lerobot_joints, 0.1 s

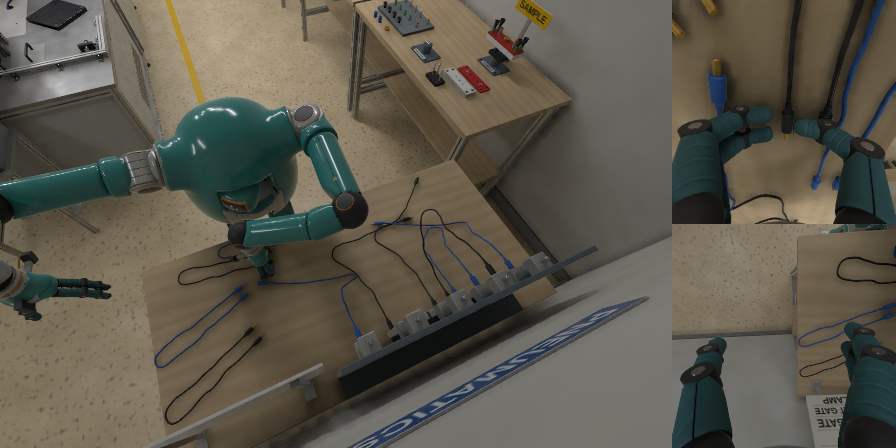R joints -14 100 59 108 110 -113 -64, 315 -464 256, 0 0 -100, 0 100 0, 126, tips 0 -75 146, 12 74 147, -12 74 147. L joints 111 25 -92 116 90 -79 105, 295 -24 10, 2 13 -99, -99 15 0, 20, tips 0 19 130, 12 -18 131, -12 -18 131. Torso joints 448. Base. Camera 709 23 974, -42 20 -88, 40 92 2
{"right_j1.pos": -13.6, "right_j2.pos": 99.6, "right_j3.pos": 58.8, "right_j4.pos": 108.2, "right_j5.pos": 109.8, "right_j6.pos": -113.3, "right_j7.pos": -64.0, "right_grip.pos": 100, "right_thumb_x.pos": 0.0, "right_thumb_y.pos": -74.9, "right_thumb_z.pos": 145.6, "right_index_x.pos": 11.5, "right_index_y.pos": 73.6, "right_index_z.pos": 146.7, "right_middle_x.pos": -11.5, "right_middle_y.pos": 73.6, "right_middle_z.pos": 146.7, "left_j1.pos": 111.3, "left_j2.pos": 25.1, "left_j3.pos": -91.5, "left_j4.pos": 116.3, "left_j5.pos": 89.7, "left_j6.pos": -79.3, "left_j7.pos": 105.0, "left_grip.pos": 16, "left_thumb_x.pos": 0.0, "left_thumb_y.pos": 19.0, "left_thumb_z.pos": 129.6, "left_index_x.pos": 11.5, "left_index_y.pos": -18.0, "left_index_z.pos": 131.0, "left_middle_x.pos": -11.5, "left_middle_y.pos": -18.3, "left_middle_z.pos": 130.5, "t1.pos": 447.6, "forward.pos": 0.0, "left.pos": 0.0, "turn_left.pos": 0.0}

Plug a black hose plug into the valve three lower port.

{"right_j1.pos": -13.6, "right_j2.pos": 99.6, "right_j3.pos": 58.8, "right_j4.pos": 108.2, "right_j5.pos": 109.8, "right_j6.pos": -113.3, "right_j7.pos": -64.0, "right_grip.pos": 100, "right_thumb_x.pos": 0.0, "right_thumb_y.pos": -74.9, "right_thumb_z.pos": 145.6, "right_index_x.pos": 11.5, "right_index_y.pos": 73.6, "right_index_z.pos": 146.8, "right_middle_x.pos": -11.5, "right_middle_y.pos": 73.6, "right_middle_z.pos": 146.8, "left_j1.pos": 111.2, "left_j2.pos": 25.2, "left_j3.pos": -91.5, "left_j4.pos": 115.3, "left_j5.pos": 89.9, "left_j6.pos": -79.4, "left_j7.pos": 103.8, "left_grip.pos": 16, "left_thumb_x.pos": 0.0, "left_thumb_y.pos": 18.9, "left_thumb_z.pos": 129.6, "left_index_x.pos": 11.5, "left_index_y.pos": -17.9, "left_index_z.pos": 131.1, "left_middle_x.pos": -11.5, "left_middle_y.pos": -18.2, "left_middle_z.pos": 130.6, "t1.pos": 447.6, "forward.pos": 0.0, "left.pos": 0.0, "turn_left.pos": 0.0}
